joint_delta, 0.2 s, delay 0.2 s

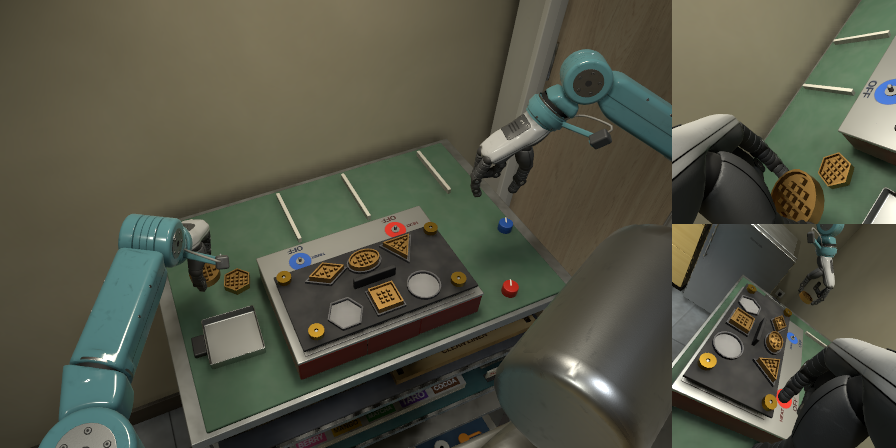R joints 110 46 -70 90 112 -82 -26, 539 -172 1047, -1 0 -100, 26 97 0, 29, tips 15 16 124, 15 77 126, 6 43 74. L joints 120 57 -101 85 93 -57 9, 639 328 961, 0 0 -100, -94 34 0, 30, tips 15 -14 125, 15 -76 125, 7 -44 65. Torso joints 189. Base. Camera 14 309 1683, 64 -23 -73, -37 -93 -3

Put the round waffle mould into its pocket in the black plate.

R501500501500500499501499t500500500m500500500 L536472493665412474720485t500488499i501511498m500499498 T499 B500500500
